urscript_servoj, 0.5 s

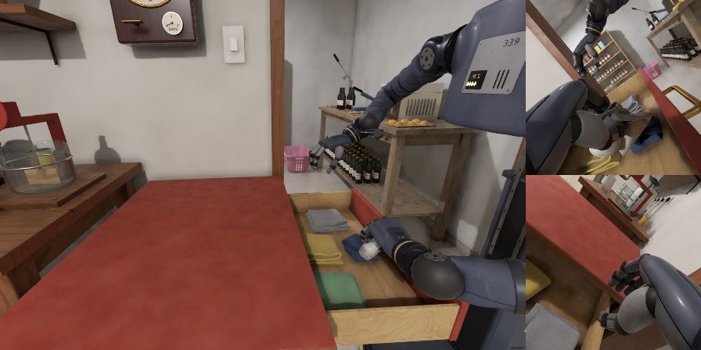R joints -12 69 -32 137 -13 -49 74, 404 -251 883, 34 4 -94, 93 13 34, 39, tips 15 20 124, 21 74 125, 4 74 125, -13 75 122, -27 77 109. L joints -1 33 -35 95 -70 55 82, 323 35 775, 0 -64 -77, 0 77 -64, 6, tips 19 -35 125, 20 -57 127, 4 -55 126, -12 -48 121, -28 -50 110. Torso joints 734. Base. Camera 625 548 1161, -1 -94 -35, -100 2 -3
servoj([-0.2015, 1.2001, -0.5594, 2.3845, -0.2237, -0.8519, 1.2978]) # right
rq_move(150) # right
set_thumb([0.015, 0.020, 0.124]) # right
set_index([0.021, 0.074, 0.125]) # right
set_middle([0.004, 0.074, 0.125]) # right
set_ring([-0.013, 0.075, 0.122]) # right
set_little([-0.027, 0.077, 0.109]) # right
servoj([-0.0132, 0.5689, -0.6043, 1.6642, -1.2260, 0.9650, 1.4368]) # left
rq_move(240) # left
set_thumb([0.019, -0.035, 0.125]) # left
set_index([0.020, -0.057, 0.127]) # left
set_middle([0.004, -0.055, 0.126]) # left
set_ring([-0.012, -0.048, 0.121]) # left
set_little([-0.028, -0.050, 0.110]) # left
set_torso([0.734])
set_base([0.000, 0.000, 0.0000])

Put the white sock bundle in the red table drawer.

rq_move(149) # right
set_thumb([0.015, 0.019, 0.124]) # right
set_ring([-0.013, 0.074, 0.122]) # right
servoj([-0.0049, 0.5853, -0.6176, 1.6504, -1.2524, 0.9602, 1.4447]) # left
rq_move(255) # left
set_thumb([0.017, -0.059, 0.116]) # left
set_index([0.020, -0.041, 0.121]) # left
set_middle([0.005, -0.049, 0.123]) # left
set_ring([-0.012, -0.047, 0.120]) # left
set_little([-0.028, -0.051, 0.110]) # left
